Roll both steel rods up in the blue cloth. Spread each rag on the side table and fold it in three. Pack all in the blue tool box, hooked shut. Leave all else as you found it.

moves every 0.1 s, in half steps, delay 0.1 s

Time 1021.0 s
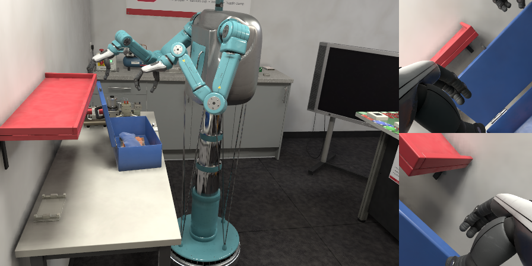C522 R379606670489599495408488462044t515517624i521577625m504576625e446594734 L443605625480598495595521522043t515482624i521424625m504424625e521611602

hold
R500502500
R500510500
R502520501
R502532501
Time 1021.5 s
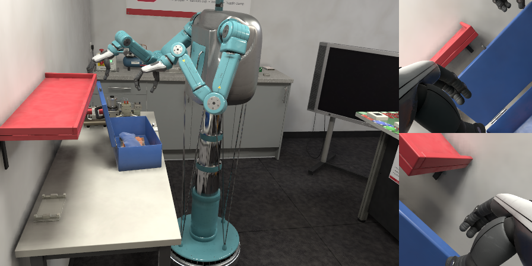C522 R379607670488599495408487462044t515517624i521577625m504576625e446594734 L443605625480598495595521522043t515482624i521424625m504424625e521611602

R501540503
R501542503
R502538501502500501500
R500526500
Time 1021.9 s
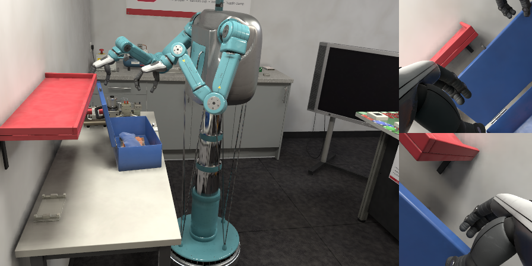C522 R379614670489599495408488462044t515517624i521577625m504576625e449597735 L443605625480598495595521522043t515482624i521424625m504424625e521611602

R500518500
R500510500
hold
hold
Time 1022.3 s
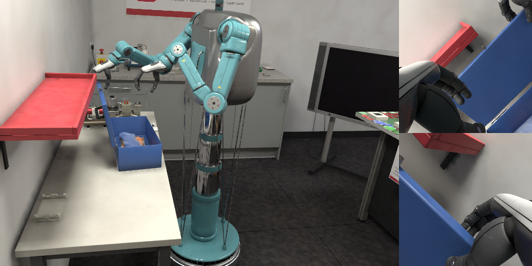C522 R379619670488599496408488462044t515517624i521577625m504576625e450598736 L443605625480598495595521522043t515482624i521424625m504424625e521611602

hold
Rt500506500i500494500m500495500
Rt500511500i500489500
Rt500507500i500495500m500495500
Rt500504500i500494500m500495500
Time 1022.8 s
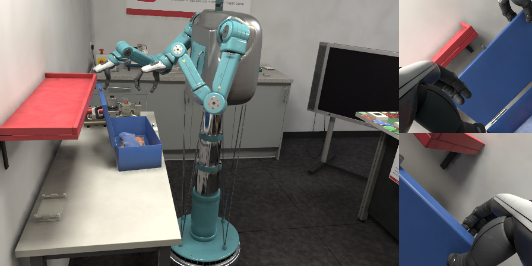C522 R379619670488599496408488462032t515524625i521569626m504572625e450598736 L443605625480598495595521522043t515482624i521424625m504424625e521611602

Rt500503500m500495500
Rt501503499i500496499m500499499
Rt501510498i500493498m500498499
Rt500501500i501500500m500499500
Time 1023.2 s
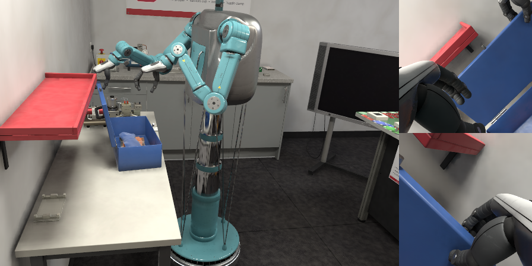C522 R379619670488599496408488462024t515527624i521566625m504567625e450598736 L443605625480598495595521522043t515482624i521424625m504424625e521611602

hold
Rt499500500i500499500m500501500
Rt500507498i499495498m500498499
Rt500499500i499500500m500499500
hold
Rt500496501i500502501
hold
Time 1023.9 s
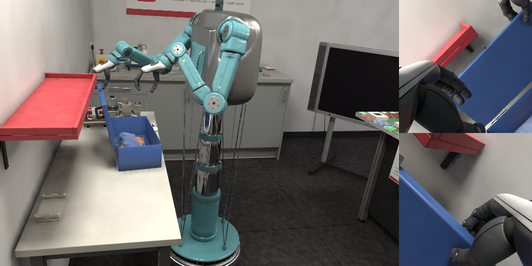C522 R379619670488599496408488462021t515529624i521565625m504566625e450598736 L443605625480598495595521522043t515482624i521424625m504424625e521611602

R502498501t500499500
R505498502498498499500i500499500 L500498500500498500500
R513498506497498501500
R521498507497500503500
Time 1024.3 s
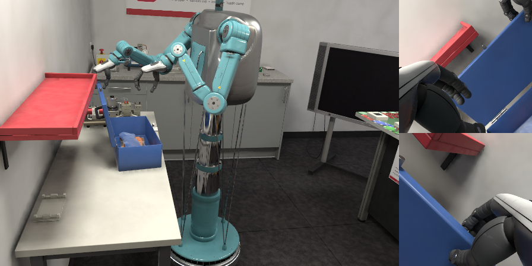C522 R380618671488599495409487461024t515528624i521567626m504566625e450598736 L443605625480598495595521523043t515482624i521424625m504424625e521611602

R528498510498500504500
R535500511498500505500i501498499
R538502512497500507500
R538502512497500507500
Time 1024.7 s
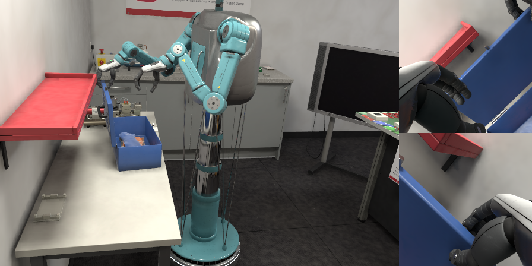C522 R386618673485599493409483462024t515528624i521567626m504566625e454601740 L443605625480598495595521523043t515482624i521424625m504424625e521611602

R538502512497500507500i500498499
R540506513497500507500
R542508514497500507500
R542510514497500507500
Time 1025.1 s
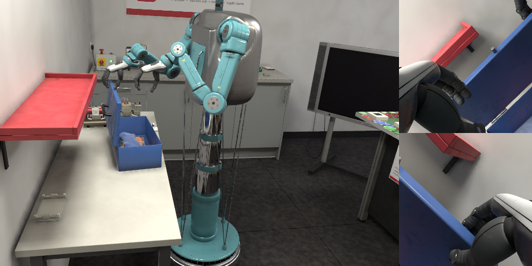C522 R394619675479597490410477462023t515528624i522565625m504566625e461606745 L443605625480598495595521523043t515482624i521424625m504424625e521611602

R542512514496500509500i500499500
R540516513497500512500
R539518515496500514500i500501501e543512536
R540518513494500513500
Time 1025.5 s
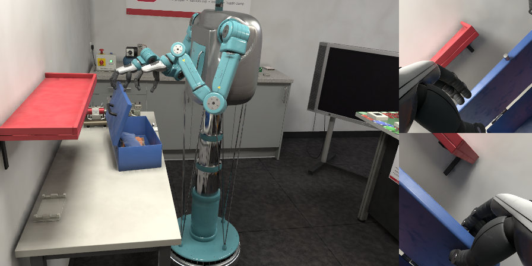C522 R402621678471595488412469463023t515527624i521564625m504566625e470609752 L443605625480598495595521523043t515482624i521424625m504424625e521611602

R537520514495500511500 L497500501501500498500
R538522512495500511500 L492500503
R536524512494500513500t500501500 L484502506502500496500
R534526513494500513500 L477502512501498492500
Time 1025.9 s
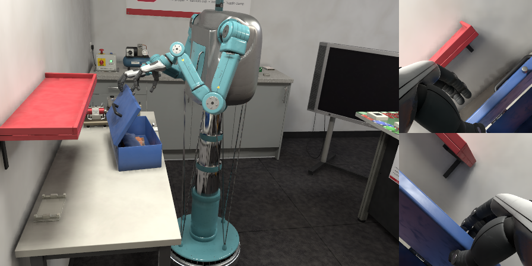C522 R410625681463592484416460464024t515526624i522566626m504566625e480611759 L442605626481598495595520523043t515482624i521424625m504424625e520611602

R532528512494500515500t501502500 L469504515502498490500e456486507
R530528511493500516500t501503500 L462508516503498488500e450480495
R528528510493500516500t501504500 L456514516504498486500e448476490
R526528509493500516500 L455518517504498486500e449474493
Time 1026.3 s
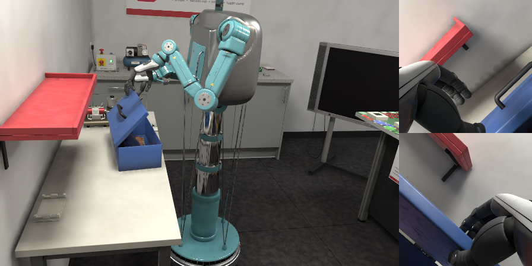C522 R416630683455587480420451466025t515526625i522566626m504566625e493612764 L437606628487599496596513525043t515482624i521424625m504424625e511609604

R523528508494500515500 L455522517504498486500e453474492
R519526506496500514500t500504499 L457526518504498486500e457474494
R515524505495500511500 L460528517506500487500e463476495
R514520504495500511500t500504499 L463528514505500489500e468476493
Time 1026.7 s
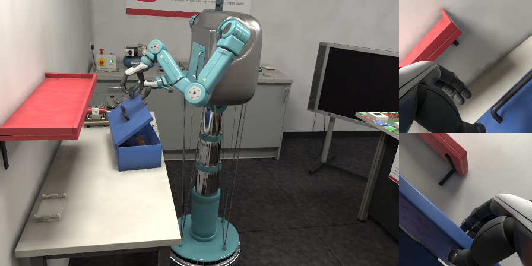C522 R421636685445580476427440469024t515527625i522566626m504566625e505611765 L427611633499600499596501527043t515482624i521424625m504424625e501603602

R512518503496500509500t500504499 L472524509503498493500e475480491
R509514504 L482516507502498496500e484484493
R505508502498500504500 L489510504501500498500e490492493
hold
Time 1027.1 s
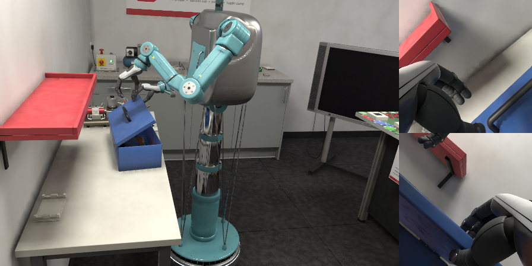C522 R423639686441576474430435470023t515528624i522566626m504566625e513611763 L422616635505600501596495528043t515482624i521424625m504424625e495599601

hold
hold
hold
L497508503502500496500i500501500
L490516507502500495500t500494500i500503500m500502500e490490498
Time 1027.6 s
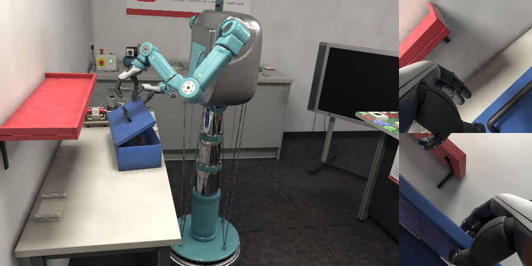C522 R424640686440576474430435470023t515528624i522566626m504566625e514611763 L422616635505600501596495527043t515482624i521424625m504424625e495598600

L485526513503500493500t500498500i500502500e485484495
L483534514502500490500t500497500i500502500m500501500e481482494
L483542514503500488500t501490498i500507499m500504499e481484498
L485546513506500487500t500499500i500501500m500501500e486490507
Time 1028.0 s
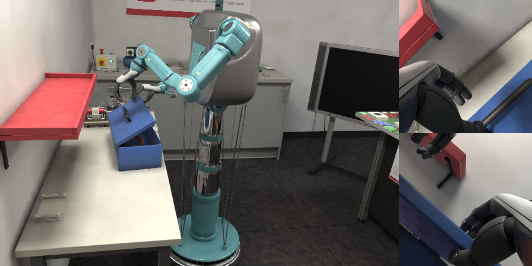C522 R424640686440576474430434470024t515527624i522566626m504566625e514611762 L419621637510599503596489527039t515480624i521426625m504426625e492596600

Rt500505499 L489548510506500487500t500492499i500505499m500503500
L494550508503500488500t499504501i500498501m500500501
L498552505502500490500
L501550503504500491500
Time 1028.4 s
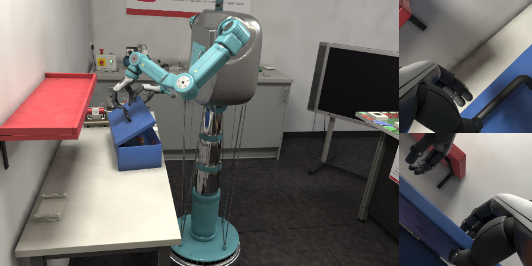C522 R424640686440576474431434470024t515527624i522566626m504566625e515611762 L417631640520598506594479527029t516474624i521430625m504428625e489595603

L504544502503500493500i500499500
L504536502502500495500
L504526500t500501500
L503516499501500498500
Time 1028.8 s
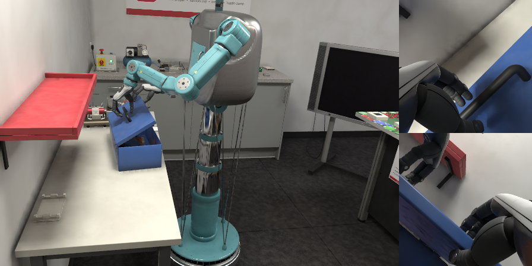C522 R424640686440576474430435470024t515527624i522566626m504566625e514611762 L418641640526596508593473526035t515478624i521428626m504428626e490596605

L503508499
Rt500506499
L500500500
hold
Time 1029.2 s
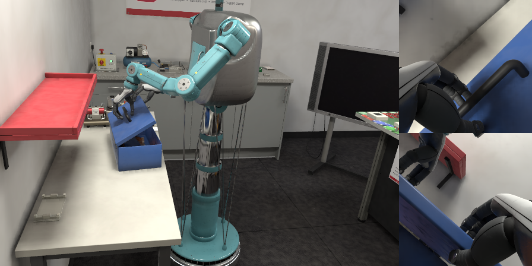C522 R424640686440576474430434470023t515528624i522566626m504566625e514611762 L418643641527596508592472526036t515478624i521428626m504428626e491597605

hold
hold
L498500499
hold
L498500499
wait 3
Lt500495500i500505500m500505500
hold
Li500506500m500506500
